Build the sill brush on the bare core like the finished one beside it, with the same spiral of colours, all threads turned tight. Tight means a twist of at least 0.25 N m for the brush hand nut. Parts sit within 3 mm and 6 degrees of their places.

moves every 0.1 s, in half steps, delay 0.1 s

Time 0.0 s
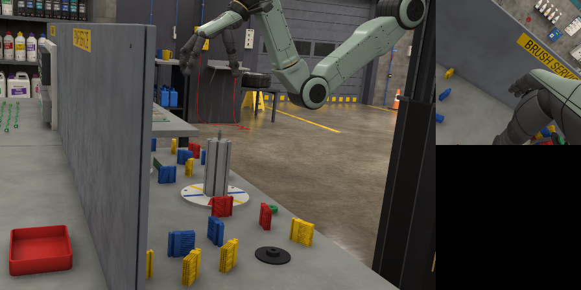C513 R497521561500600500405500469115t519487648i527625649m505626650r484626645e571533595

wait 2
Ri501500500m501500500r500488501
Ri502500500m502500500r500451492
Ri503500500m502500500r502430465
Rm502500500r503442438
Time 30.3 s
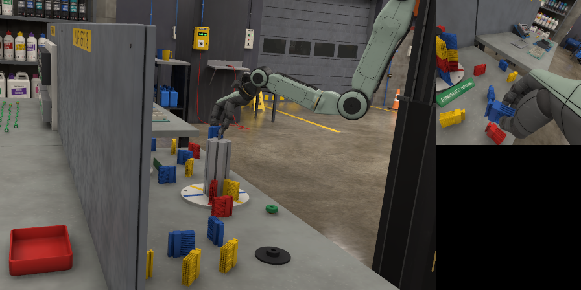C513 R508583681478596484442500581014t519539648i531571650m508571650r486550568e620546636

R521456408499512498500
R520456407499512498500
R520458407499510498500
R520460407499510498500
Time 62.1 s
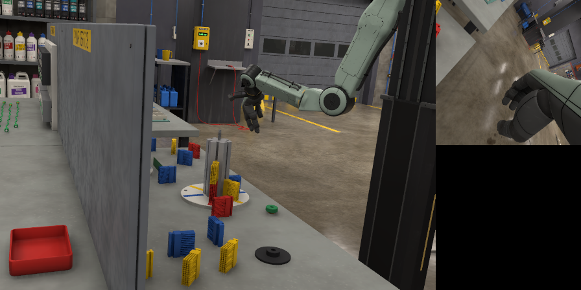C513 R542587715534594506484499599033t520530648i531582650m508583650r486548579e605543637

R497500497 B542502560
B544503562
B545503565
B545503563
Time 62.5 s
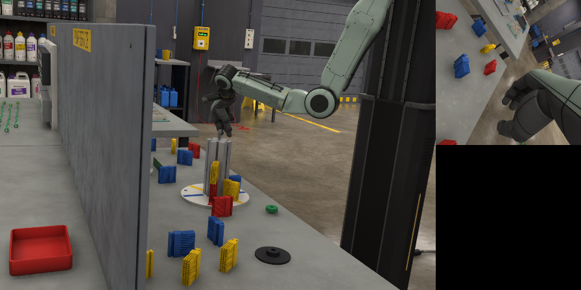C513 R507587678532594514462499593033t520530648i531582650m508583650r486548579e584544614

B544503561
B542502558
B538502554
B535502550
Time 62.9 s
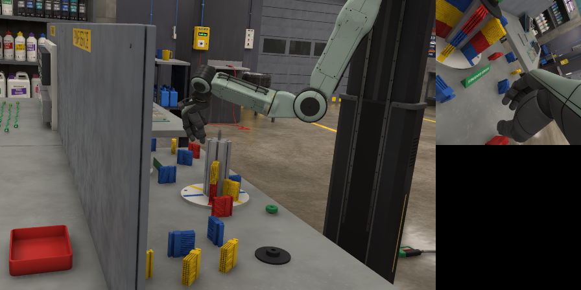C513 R484587642529594519446499584033t520530648i531582650m508583650r486548579e572544592

B531502544
B526501536
R503500503 B520501527
B514501520
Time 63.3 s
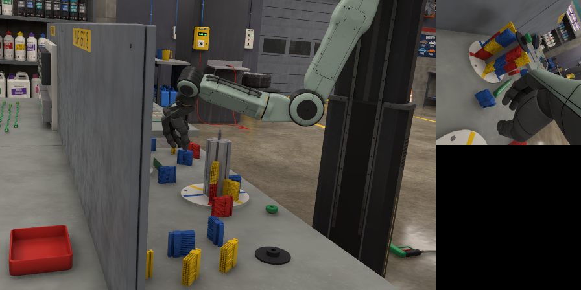C513 R474587617527594523437499577033t520530648i531582650m508583650r486548579e566544578

B507501511
R501498504
hold
hold
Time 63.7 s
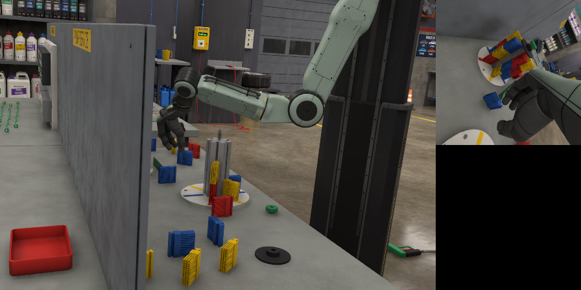C513 R472587613526594523435499576033t520530648i531582650m508583650r486548579e565544576

hold
hold
R488508517500506500500 B500500500
R476518540500512500500
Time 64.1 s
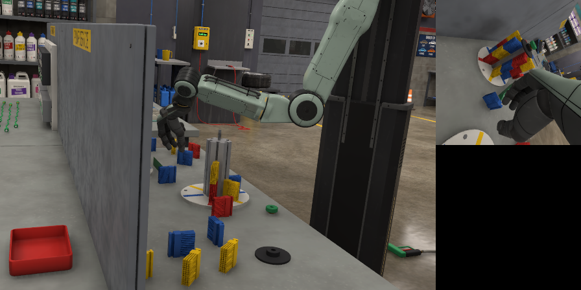C513 R472587613526594523436499577033t520530648i531582650m508583650r486548579e566544576

R465528559500518500500
R459534564498524501500
R461538560498526501500
R469538551500522500500
